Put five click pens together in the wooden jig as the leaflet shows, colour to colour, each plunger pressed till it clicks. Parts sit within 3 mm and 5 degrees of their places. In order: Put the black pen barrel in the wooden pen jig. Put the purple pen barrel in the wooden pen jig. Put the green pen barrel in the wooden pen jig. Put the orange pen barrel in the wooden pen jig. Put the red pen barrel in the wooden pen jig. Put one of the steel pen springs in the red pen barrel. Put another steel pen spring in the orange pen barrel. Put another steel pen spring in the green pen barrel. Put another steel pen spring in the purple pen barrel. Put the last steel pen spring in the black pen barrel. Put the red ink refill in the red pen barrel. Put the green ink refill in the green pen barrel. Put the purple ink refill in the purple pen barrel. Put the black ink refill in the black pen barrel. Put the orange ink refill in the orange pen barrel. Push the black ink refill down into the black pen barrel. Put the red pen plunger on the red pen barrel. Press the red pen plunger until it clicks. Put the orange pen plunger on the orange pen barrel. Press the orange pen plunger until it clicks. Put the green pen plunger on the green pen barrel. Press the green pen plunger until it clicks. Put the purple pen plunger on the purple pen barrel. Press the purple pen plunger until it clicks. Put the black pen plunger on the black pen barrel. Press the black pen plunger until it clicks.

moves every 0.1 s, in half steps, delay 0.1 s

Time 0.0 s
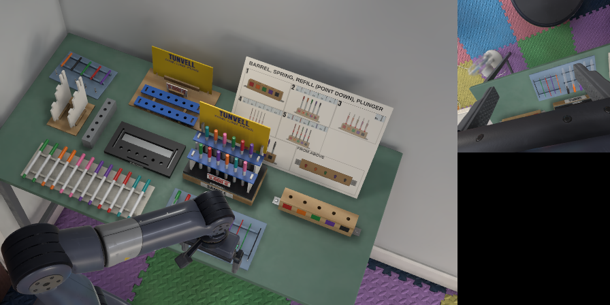C560 R501845381500600500409500541110e430759346

hold
B502504500
B508514500
B515527500
B521539500
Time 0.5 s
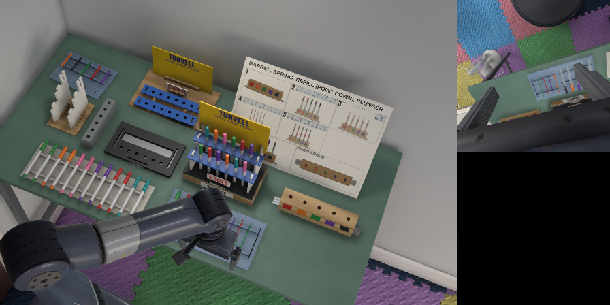C560 R497845385500600500409499541110e426759351

B525547501
B526549501
B526547500
B522541500
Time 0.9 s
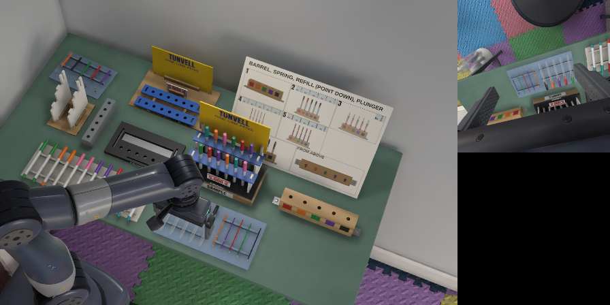C560 R481845407500600500409500541110e411759370

B517532500
B511520500
hold
hold
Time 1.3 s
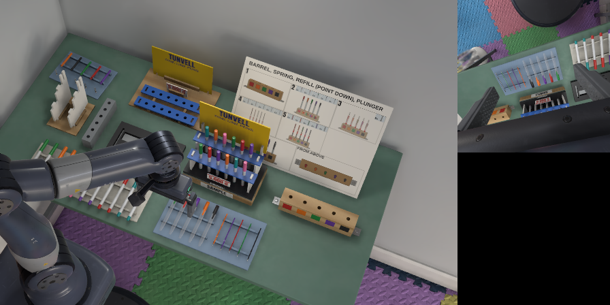C560 R476845414500600500409500541110e405759378

hold
hold
hold
hold
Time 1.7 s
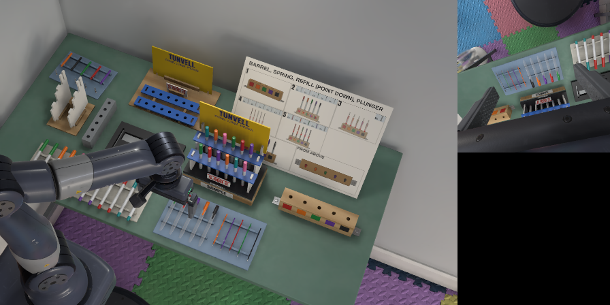C560 R476845413500600500409500541110e405759378

R504508502500512500460
R509520506500530500460
R516540514500554500460
R522556520500574500460
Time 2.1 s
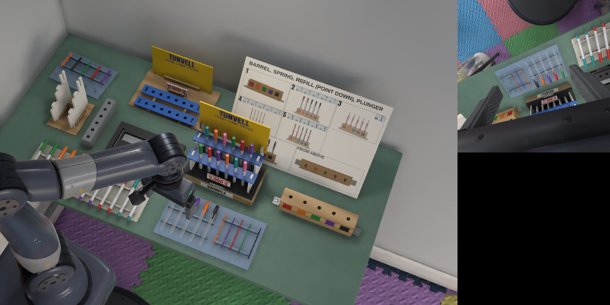C560 R478850414500600500420500560089e409759380

R525566522500590500460
R528568523500598500460
R526568524502598499460
R526568524502598499462
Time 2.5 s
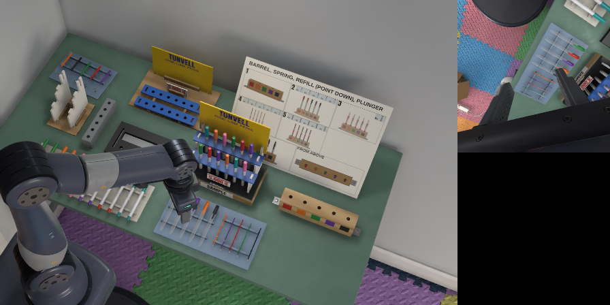C560 R484864420500600500477500597053e422760387

R526570524502600499500
R528570523500598500500
R526570524500598500500
R526568524502598499500
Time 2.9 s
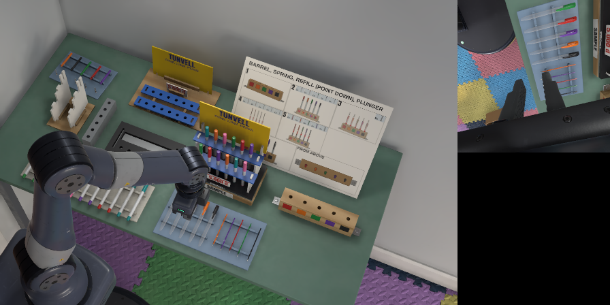C560 R490880425499600500549501587024e436764395

R526568524502600499500
R528568523500600500500
R528568523500598500500
R526568524501596497500
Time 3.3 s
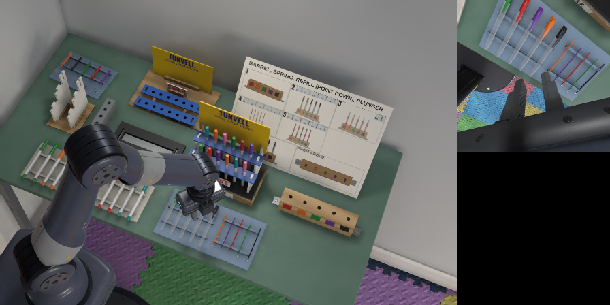C560 R496895430499600500595501530024e450772403

R524566523501592497500
R522560520500586500500
R518542514500564500500
R510526508502540499500
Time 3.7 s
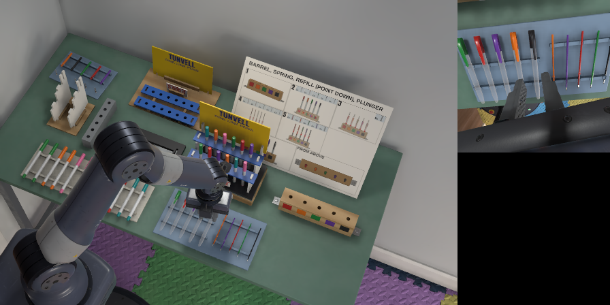C560 R501908434499600500595501470024e460780410

R504510502502518499500
R500502500500506500500
hold
hold
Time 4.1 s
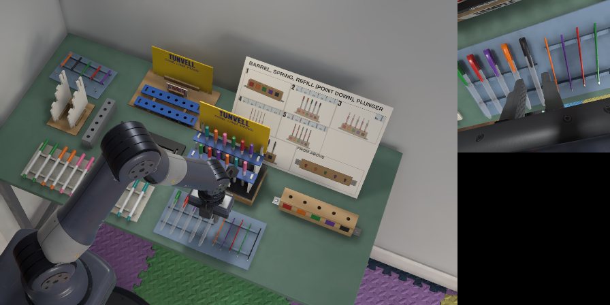C560 R501909435500600500592501462024e461781411

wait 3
R499498498
hold
hold
R505514511500500500496
R508528524
R509540525
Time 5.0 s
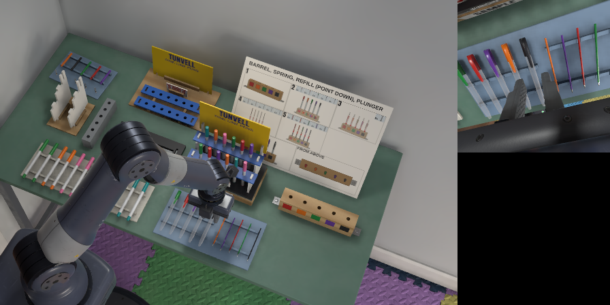C560 R502912437499600500593501462020e463784413

R507542519
R505538511
R499530503
R500518500
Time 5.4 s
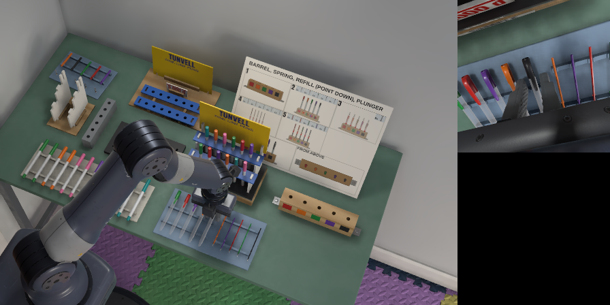C560 R503920440499600500593501462020e467790417

R499508498
hold
hold
hold
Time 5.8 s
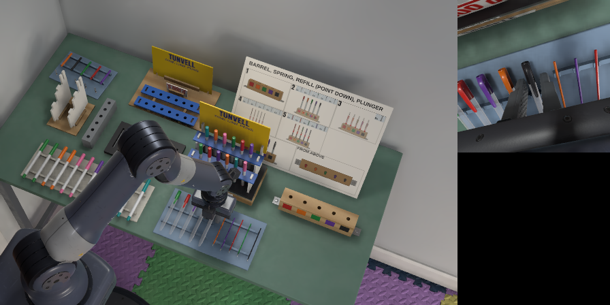C560 R503921440500600500593500462020e468790417

R500500500
R500502500499500498500
hold
hold
R500502500500500500480
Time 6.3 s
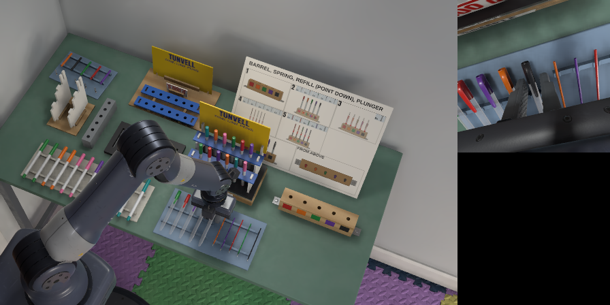C560 R503921440500600500593500462020e467790417

hold
hold
hold
hold
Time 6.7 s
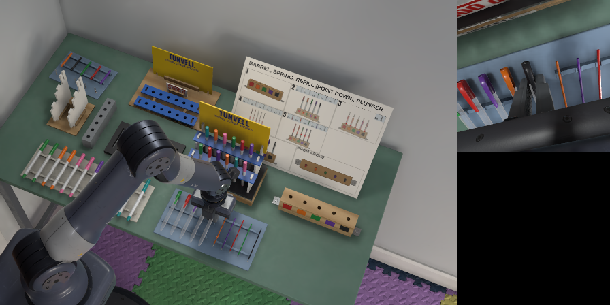C560 R503921440500600500593500462009e467790417

hold
R499484498
R505464497502502499500
R525452491511504495500
R552450482521506492500
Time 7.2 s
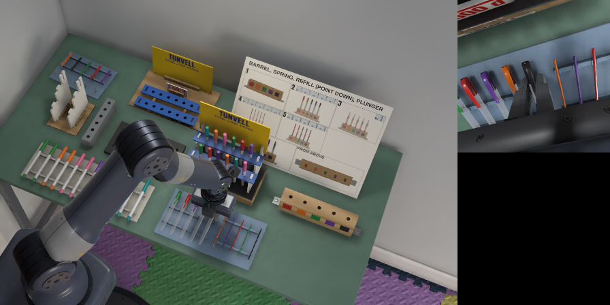C560 R504917440501600501592500461009e465786414

R580452474529508487500
R600452468536510482500
R610452465539510480500
R611454462541510479500
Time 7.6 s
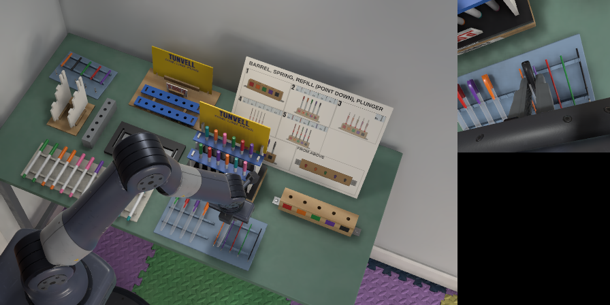C560 R523906434512596524590500455009e468783400

R611454462540512477500
R611452462539512476500
R608450466539510476500
R612448464539510476500
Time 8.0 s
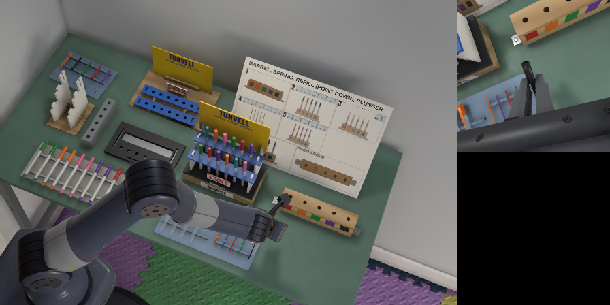C560 R550895425532579552585500447009e475787388

R609450463536512475500
R600452464535512473500
R576462471528508480500
R554472481519504486500
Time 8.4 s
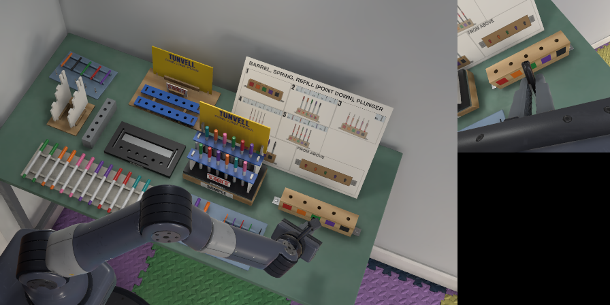C560 R570886418547559565581500441009e481794380

R526484493
R506494499503502498500
hold
hold
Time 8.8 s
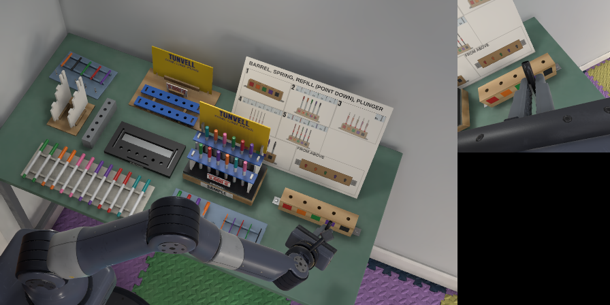C560 R575883416551553568580500440009e483796378

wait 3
R497500502
hold
hold
R498498501
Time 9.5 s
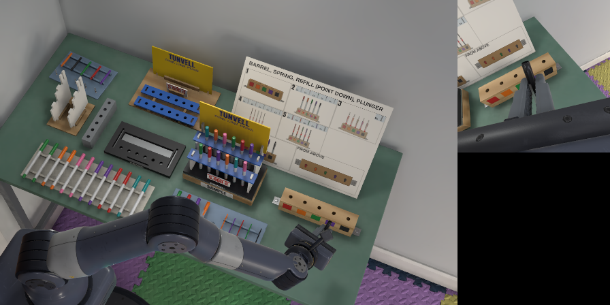C560 R575883417551553568580500440009e483796379

hold
R502498503501500497500
R514498515511498491500
R530496529521498485500
R548496543535496476500
R560492555544496468500
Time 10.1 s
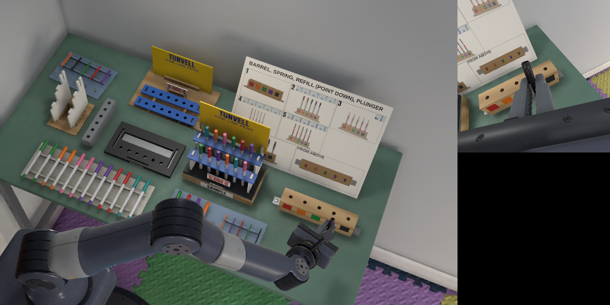C560 R580883421554541574581500441009e488804379

R565494559547496466500
R559494557542496469500
R543500546528498480500
R529504539514500489500
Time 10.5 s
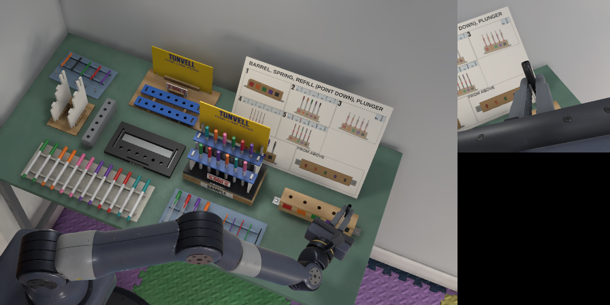C560 R593882433556505583583500444009e497825383

R521506530
R514506522
R506502513
hold
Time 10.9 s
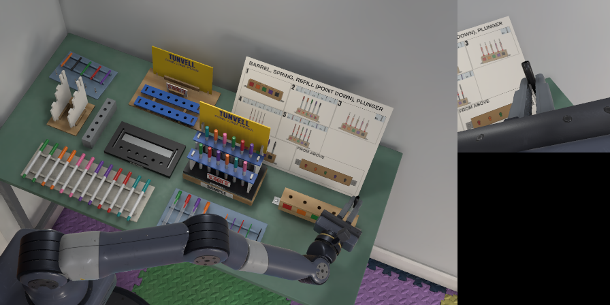C560 R598884439556500583583499444009e499831386

hold
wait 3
R499496498
hold
hold
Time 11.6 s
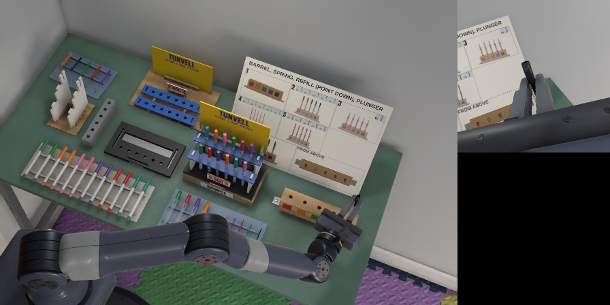C560 R598883439556500583583499444009e499831386

hold
R497500499
R497502499
R497506499
R497508499
R497508499
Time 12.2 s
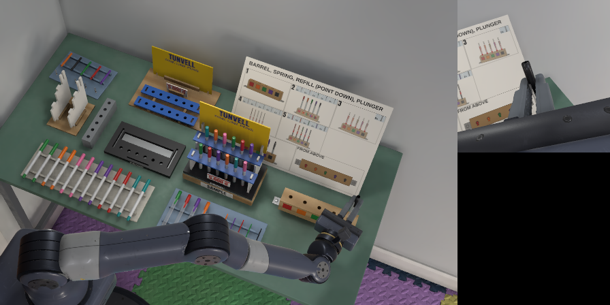C560 R598884439556500583583499444009e499832386

R497512502
R495516503
R500500500500500500500
hold
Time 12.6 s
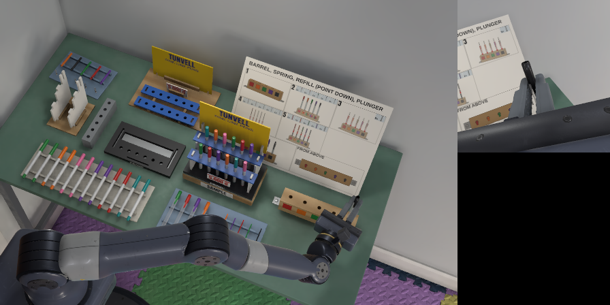C560 R598884439556499583583499444009e499832386

hold
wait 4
R497496499
R497494499499500503500
R499494503
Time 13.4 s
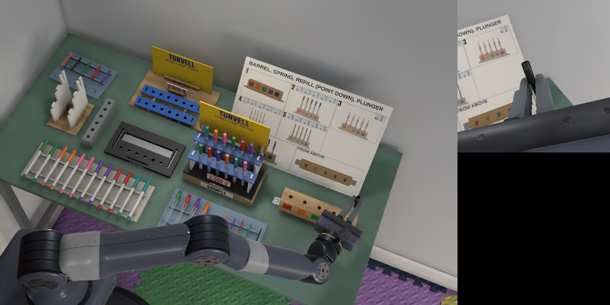C560 R598884439556500583583500444009e499832386

R499494506
R499500506
R498504501
R497508499
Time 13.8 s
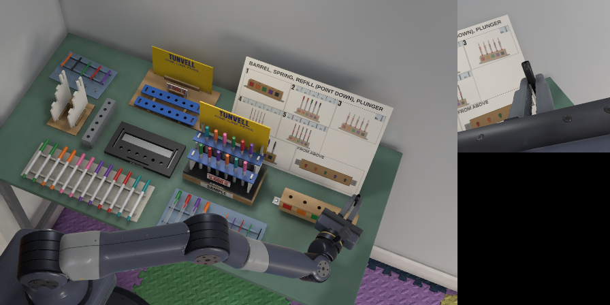C560 R598884440556500583583500444009e499832387

R497510499
R497510502
R493508504
R492508503
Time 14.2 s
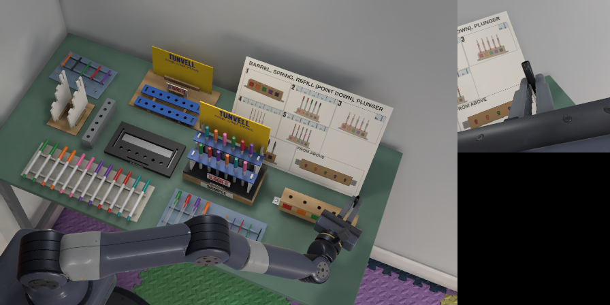C560 R598887440556500583583500444009e499834387

R494510501
R494512501
R495512503
R497514502
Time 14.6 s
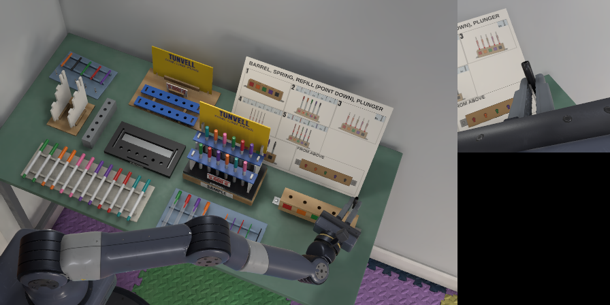C560 R598889440556500583583499444009e500836387

R497512499
R499508498
hold
R497500499
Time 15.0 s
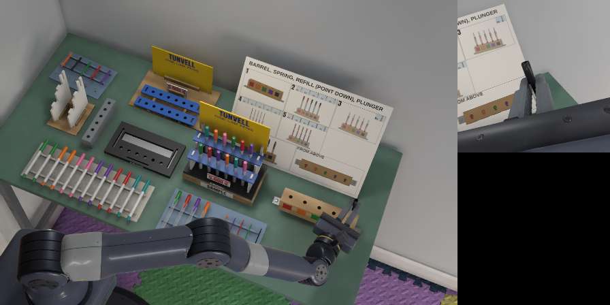C560 R598891440556500583583500444009e500838387

hold
hold
R496510498
R496520498
R495522496
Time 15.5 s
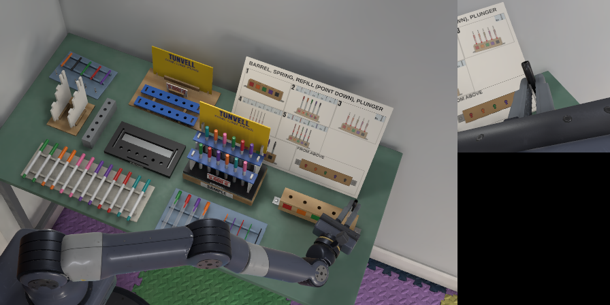C560 R598893440556500583583500444009e500840387

R493514497
R494510499
R494508499499500503511
hold
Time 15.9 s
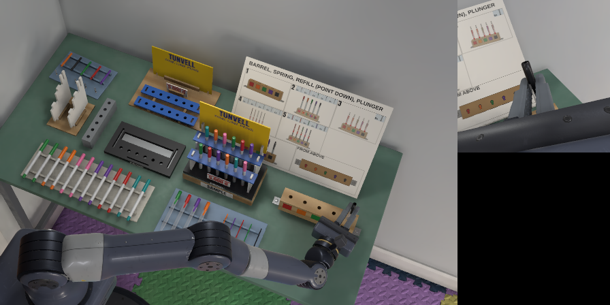C560 R598896440556500583583500444012e500842387

hold
hold
R498496497
R487494482
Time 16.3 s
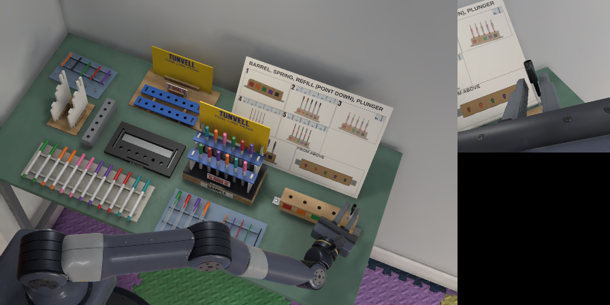C560 R597896439556500583583501444020e500841386

R474492466500500500504
R462490458493498504500
R449492463485496509500
R426500480475494516500
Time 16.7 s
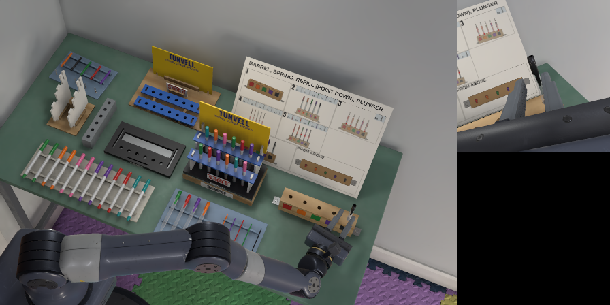C560 R590895431555507583583501445024e499830382

R402510502463490523500
R386516514455486526500
R378518517451486528500
R376518516450486526500
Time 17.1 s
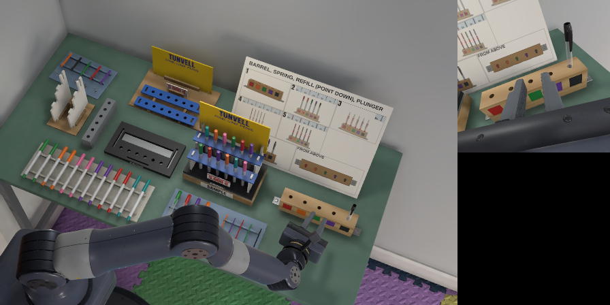C560 R567898433544541580587500451024e490807384

R382516514452486525500
R400514513459488521500
R413512512464490518500
R401514512459490518500
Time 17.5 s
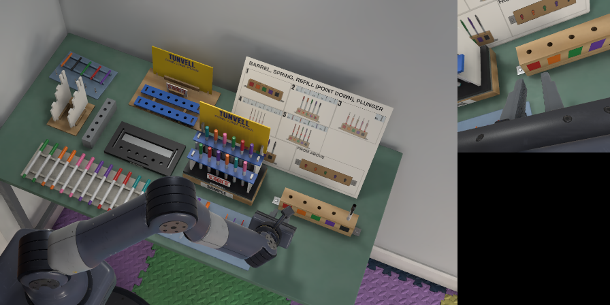C560 R545902435530570565591500459024e479792390

R385514512453488520500
R381514513452488521500
R384514511451490519500
R384512511452492518500
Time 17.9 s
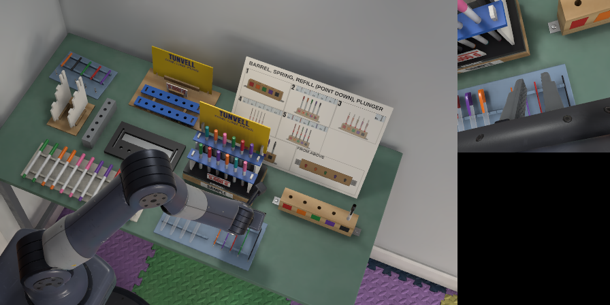C560 R520905438513591538594500466024e467782400

R389510510456496516500
R388512509459502514500
R388514509462508514500
R412510505471508511500
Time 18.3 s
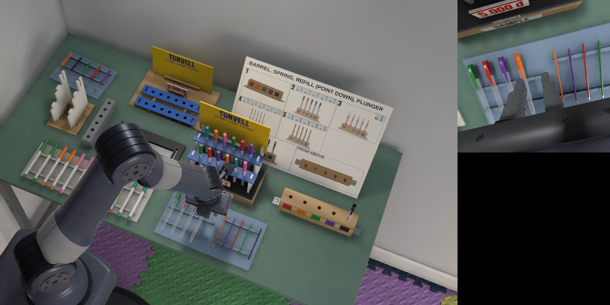C560 R495908440503600509594500465024e456778410

R441506504481508507500
R471502502
R491500501
hold
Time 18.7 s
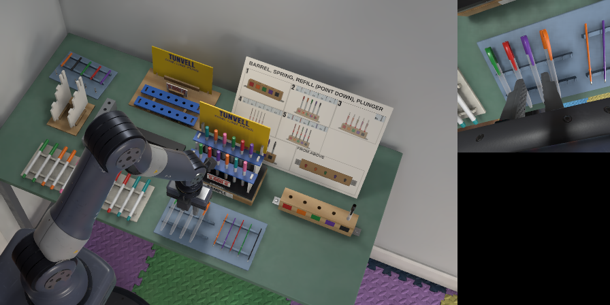C560 R487909440500600500592500462024e453778414

hold
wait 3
R500502500
hold
hold
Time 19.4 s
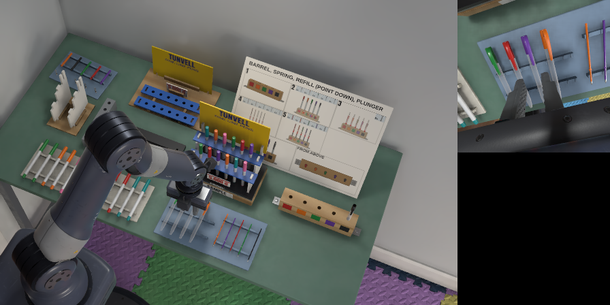C560 R487909440500600500592500462024e454778414

hold
R506514513500500500497
R512528523
R513540525
R510544520500500500500
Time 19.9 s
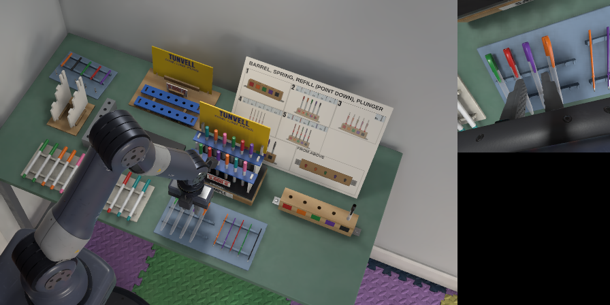C560 R489913443500600500592500462024e457783419

R505538511
R502530503
R500518500
R499508498
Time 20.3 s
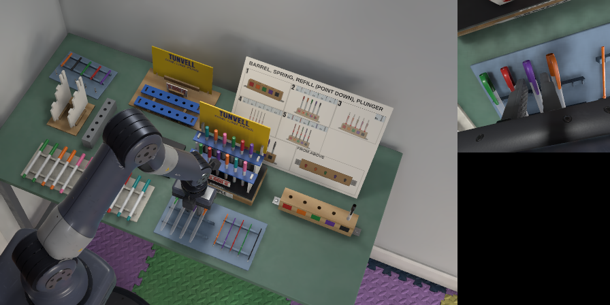C560 R490921446500600500592500462021e461788422

hold
hold
R499500498500500500479
hold
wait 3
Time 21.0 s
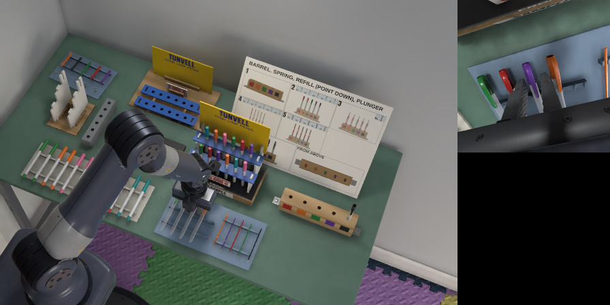C560 R490922446500600500592500462020e461788422

hold
hold
hold
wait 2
R500482500
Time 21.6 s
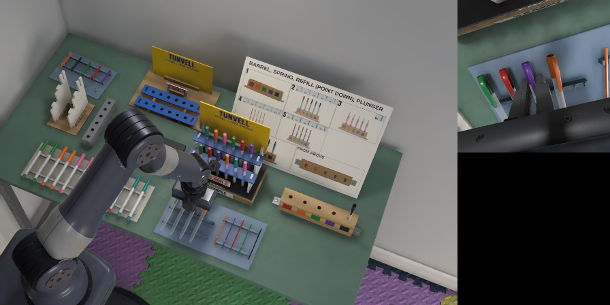C560 R490921446500600500592500462009e461788422

R502462499502498499500
R512442497506490499500
R529432494514484496500
R565436490529488489500
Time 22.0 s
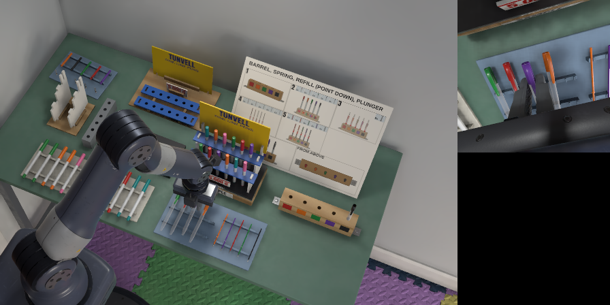C560 R493910445501600505595500468009e457781416

R594448489543496485500
R608460487547504485500
R610464488547508485500
R610468488548512482500
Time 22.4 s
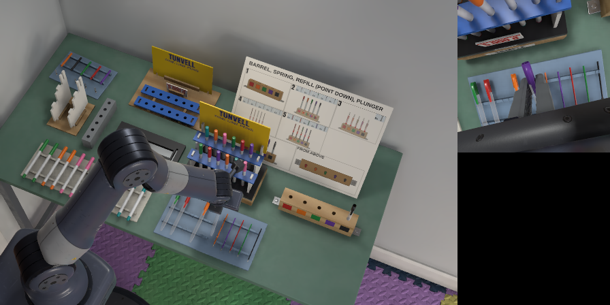C560 R518900443514590541594501466009e462779402

R612466487548512479500
R598470487541512482500
R585474489536510482500
R590474489538512481500
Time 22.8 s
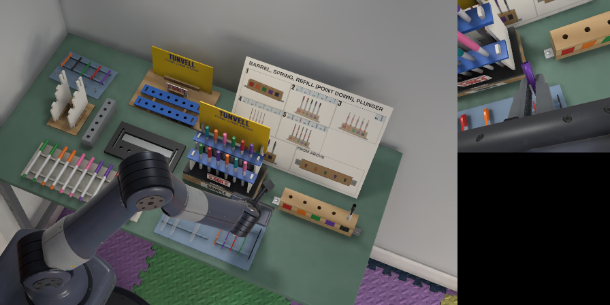C560 R537894441528574562591500459009e471784394

R599470488541512479500
R611466485546514476500
R615464485549514472500
R618464486550514471500
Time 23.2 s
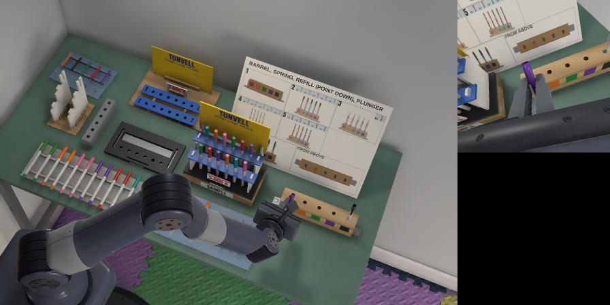C560 R561888438545544578587500450009e482796387

R613466489549514469500
R597474501546510472500
R577484514540506473500
R549496526524502482500
